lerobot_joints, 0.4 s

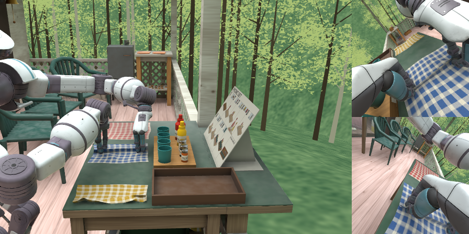R joints 107 20 -76 112 87 -68 -19, 531 197 21, -1 0 -100, -28 96 0, 0, tips 20 47 154, 30 61 154, 7 60 154. L joints 105 63 -70 106 103 -63 -38, 702 249 22, 1 0 -100, -28 96 0, 0, tips 21 -47 154, 31 -63 155, 6 -59 154. Torso joints 287. Base. Camera 1215 -1056 633, -24 92 -31, 97 26 1
{"right_j1.pos": 106.5, "right_j2.pos": 19.6, "right_j3.pos": -75.8, "right_j4.pos": 111.7, "right_j5.pos": 87.5, "right_j6.pos": -68.0, "right_j7.pos": -18.8, "right_grip.pos": 0, "right_thumb_x.pos": 19.9, "right_thumb_y.pos": 47.0, "right_thumb_z.pos": 153.5, "right_index_x.pos": 30.1, "right_index_y.pos": 61.1, "right_index_z.pos": 154.5, "right_middle_x.pos": 6.7, "right_middle_y.pos": 59.8, "right_middle_z.pos": 154.3, "left_j1.pos": 105.2, "left_j2.pos": 63.4, "left_j3.pos": -69.9, "left_j4.pos": 105.8, "left_j5.pos": 102.9, "left_j6.pos": -63.2, "left_j7.pos": -37.6, "left_grip.pos": 0, "left_thumb_x.pos": 21.5, "left_thumb_y.pos": -46.7, "left_thumb_z.pos": 154.1, "left_index_x.pos": 30.6, "left_index_y.pos": -63.0, "left_index_z.pos": 155.0, "left_middle_x.pos": 6.2, "left_middle_y.pos": -59.0, "left_middle_z.pos": 154.3, "t1.pos": 287.1, "forward.pos": 0.0, "left.pos": 0.0, "turn_left.pos": 0.0}

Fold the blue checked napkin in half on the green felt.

{"right_j1.pos": 107.8, "right_j2.pos": 19.1, "right_j3.pos": -74.2, "right_j4.pos": 111.3, "right_j5.pos": 89.9, "right_j6.pos": -69.6, "right_j7.pos": -18.9, "right_grip.pos": 0, "right_thumb_x.pos": 25.3, "right_thumb_y.pos": 78.3, "right_thumb_z.pos": 140.3, "right_index_x.pos": 28.3, "right_index_y.pos": 41.5, "right_index_z.pos": 144.8, "right_middle_x.pos": 6.9, "right_middle_y.pos": 50.2, "right_middle_z.pos": 148.7, "left_j1.pos": 106.5, "left_j2.pos": 63.2, "left_j3.pos": -68.6, "left_j4.pos": 105.6, "left_j5.pos": 104.2, "left_j6.pos": -65.8, "left_j7.pos": -37.1, "left_grip.pos": 0, "left_thumb_x.pos": 25.2, "left_thumb_y.pos": -79.9, "left_thumb_z.pos": 140.2, "left_index_x.pos": 28.8, "left_index_y.pos": -40.8, "left_index_z.pos": 145.3, "left_middle_x.pos": 6.9, "left_middle_y.pos": -50.5, "left_middle_z.pos": 149.6, "t1.pos": 287.2, "forward.pos": 0.0, "left.pos": 0.0, "turn_left.pos": 0.0}
